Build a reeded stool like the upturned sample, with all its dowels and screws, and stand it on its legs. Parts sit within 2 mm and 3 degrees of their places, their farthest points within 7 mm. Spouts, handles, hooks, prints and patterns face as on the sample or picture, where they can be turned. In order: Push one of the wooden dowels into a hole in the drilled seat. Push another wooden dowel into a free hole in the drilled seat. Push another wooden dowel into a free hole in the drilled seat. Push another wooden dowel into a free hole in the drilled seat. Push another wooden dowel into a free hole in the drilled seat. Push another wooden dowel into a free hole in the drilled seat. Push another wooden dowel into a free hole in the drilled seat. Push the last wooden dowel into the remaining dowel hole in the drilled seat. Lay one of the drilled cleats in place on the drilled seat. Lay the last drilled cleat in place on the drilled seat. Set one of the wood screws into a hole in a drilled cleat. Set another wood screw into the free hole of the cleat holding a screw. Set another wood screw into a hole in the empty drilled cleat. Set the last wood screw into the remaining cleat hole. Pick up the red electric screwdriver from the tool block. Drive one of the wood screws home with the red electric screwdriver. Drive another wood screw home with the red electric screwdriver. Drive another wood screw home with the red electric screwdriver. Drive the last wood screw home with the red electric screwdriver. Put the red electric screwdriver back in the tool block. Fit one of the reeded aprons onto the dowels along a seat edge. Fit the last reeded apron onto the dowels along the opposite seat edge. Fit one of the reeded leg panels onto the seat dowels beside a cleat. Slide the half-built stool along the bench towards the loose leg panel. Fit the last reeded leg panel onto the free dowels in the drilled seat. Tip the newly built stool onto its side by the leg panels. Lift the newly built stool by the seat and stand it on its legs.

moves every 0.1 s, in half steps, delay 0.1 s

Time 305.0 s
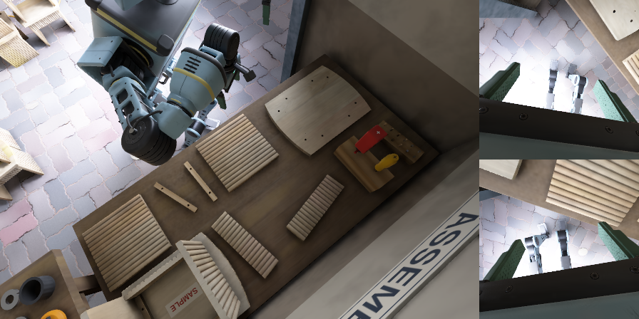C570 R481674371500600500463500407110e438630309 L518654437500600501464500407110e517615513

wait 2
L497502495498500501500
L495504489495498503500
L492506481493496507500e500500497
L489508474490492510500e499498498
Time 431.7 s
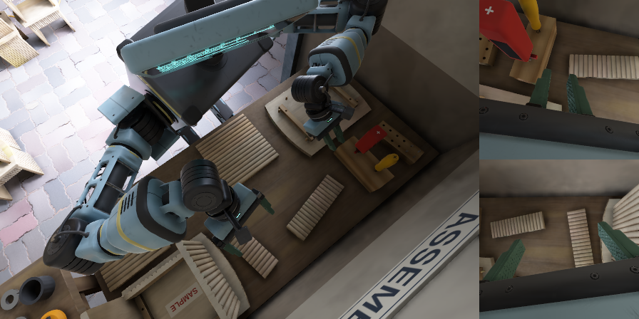C570 R499650257542585468435503424110e408629250 L564677323551576460425517436025e582635407

hold
L508480494503502500493
L518458487508504501500
L533438481511506502500
L548428478511508505500
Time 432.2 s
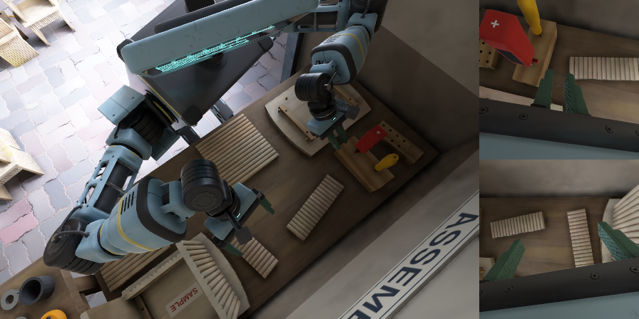C570 R499650257542585468435503424110e408629250 L567671321550578463424519438018e581631407

L569436481510508508500
L587452488509506509500e498484511
L597474495507502510500e503496518
L602490502504500512500e505508518
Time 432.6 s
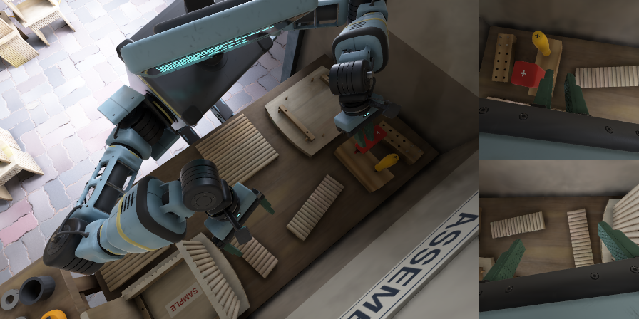C570 R499650257542585468435503424110e408629250 L583659317543584466420518443018e581628409

L602510506502498510500e508520514
L602522509501496509500e507522510
L597534510501496512500e506524505
L595544514501494512500
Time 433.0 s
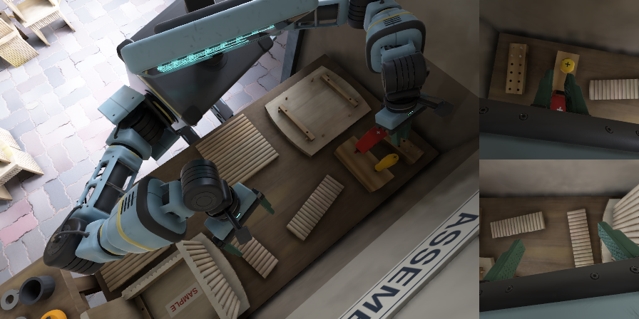C570 R498650257542585468435503424110e408629250 L605662319536588469420512442018e583632411

L589554516500492510500
L585562516499492508500
L580566517500490507500
L574570519501488509500
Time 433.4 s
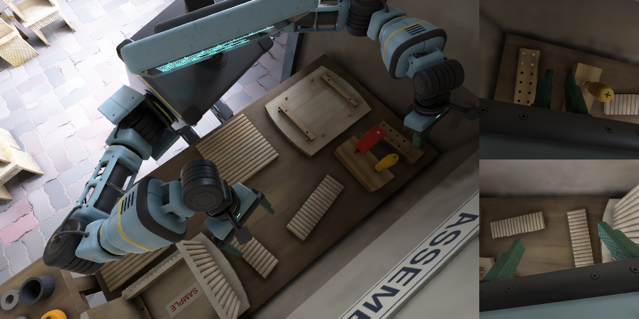C570 R499650257542585468435503424110e408629250 L624674322530591471422506438018e584640409

L566572517500490507500
L560572516502490506500
L552570515501490504500e497524478
L544566513501490504500
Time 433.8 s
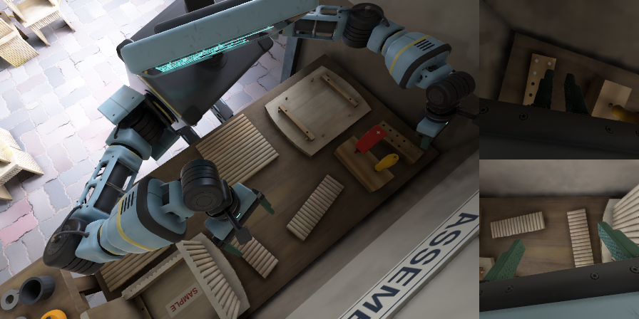C570 R499650257542585468435503424110e408629250 L638689325527593474427502432018e583647405

L539560514502490503500
L534556513502492503500
L530546511500494503500
L523536508500494503500
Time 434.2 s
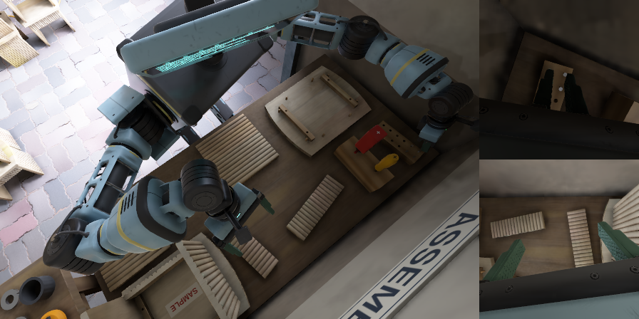C570 R499650257542585468435503424110e408629250 L647702328526594476432500427018e581652399

L512520504
hold
hold
hold
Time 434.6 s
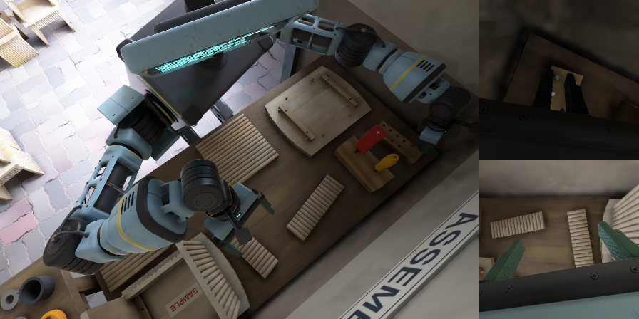C570 R498650257542585468435503424110e408629250 L649706329525594477433500426018e580653396

L499518498
L499534498502500499500
L499538498
L500530500
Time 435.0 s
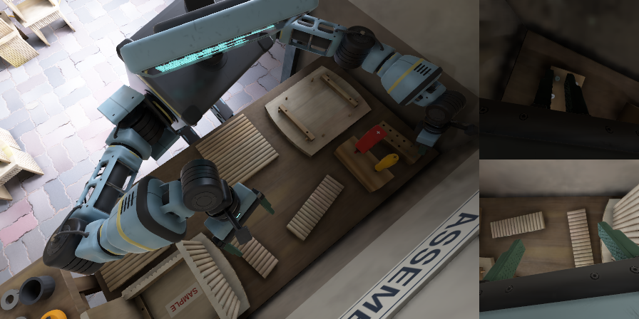C570 R499650257542585468435503424110e408629250 L649711329526594477433501426018e580656396

L500518500
hold
L500500500
L500500500500500500482
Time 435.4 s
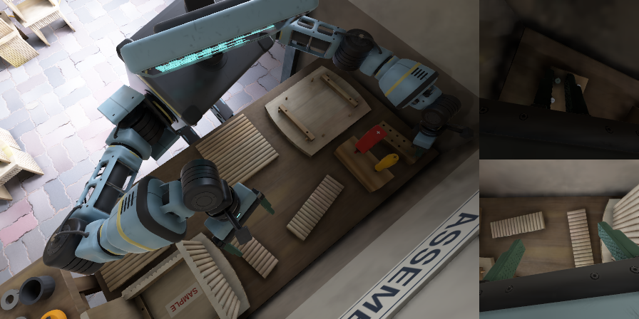C570 R498650257542585468435503424110e408629250 L649713329526594477433501426018e580657395

hold
hold
hold
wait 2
L500478500
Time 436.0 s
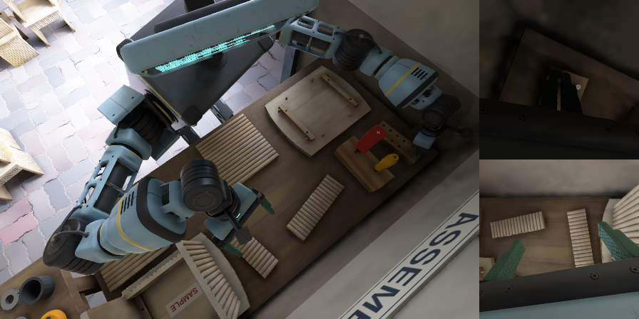C570 R498650257542585468435503424110e408629250 L649714329526594477433501426007e580657395

L498454501
L493436507504498499500
L485430513509496496500
L469422522516492491500e515448538
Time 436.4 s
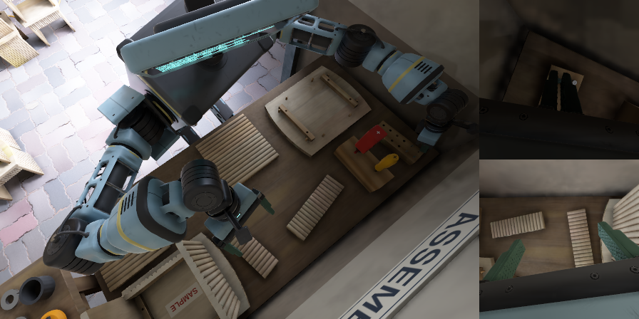C570 R499650257542585468435503424110e408629250 L648703329527594480434503425007e581651399

L455416529520486491500
L441420534521482492500
L433426533521480492500
L424434531520478493500
